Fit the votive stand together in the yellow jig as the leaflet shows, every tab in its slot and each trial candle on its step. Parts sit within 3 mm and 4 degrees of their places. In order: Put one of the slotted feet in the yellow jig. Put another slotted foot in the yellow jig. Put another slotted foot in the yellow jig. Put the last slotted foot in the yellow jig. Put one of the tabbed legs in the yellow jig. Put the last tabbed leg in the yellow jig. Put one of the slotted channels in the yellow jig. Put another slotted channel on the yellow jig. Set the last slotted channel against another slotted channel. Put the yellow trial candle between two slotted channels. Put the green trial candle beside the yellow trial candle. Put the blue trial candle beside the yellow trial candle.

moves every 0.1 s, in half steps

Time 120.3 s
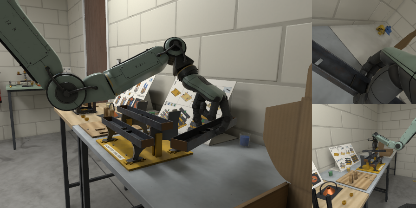C510 R537549420501600499581498441044t519523649i531587650m508587650r487550569e434523408

R471432537500466500500
R466444544500466500500r500502499
R463452550502464500500
R461460553502464502500
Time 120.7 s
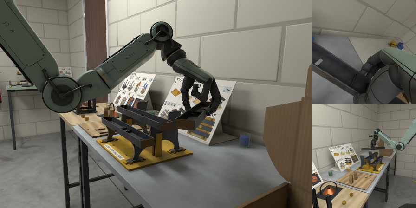C510 R530538430502600499594498466044t519523649i531587650m508587650r487552567e430524409

R460470555500466502500
R458478559500466500500
R456484559502466500500
R454488560502464500500
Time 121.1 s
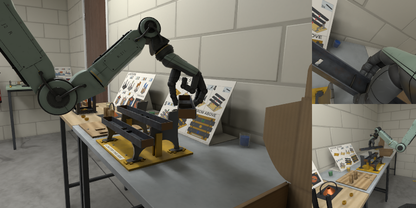C510 R521534444502600499600498492044t519523649i531587650m508587650r487552567e426526411

R454490560502464502500
R455490563502466502500
R455492563500466500500t503531492i498485496
R453492564500466500500
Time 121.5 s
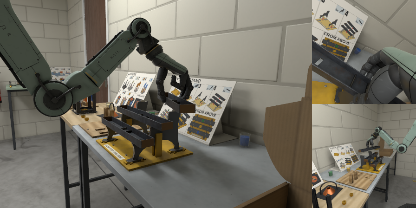C510 R511534458502600499598498519044t519523649i531587650m508587650r487552567e422528413

R453490566502466500500
R452490570502464502500
R452492572502464502500
R461496569502470500500
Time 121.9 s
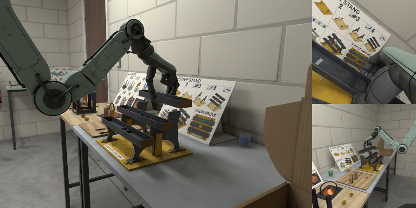C510 R500533474502600500589499545044t519523649i531587650m508587650r487552567e419528416

R472502559502476500500
R483506536502484500500
R494508513502492500500
hold
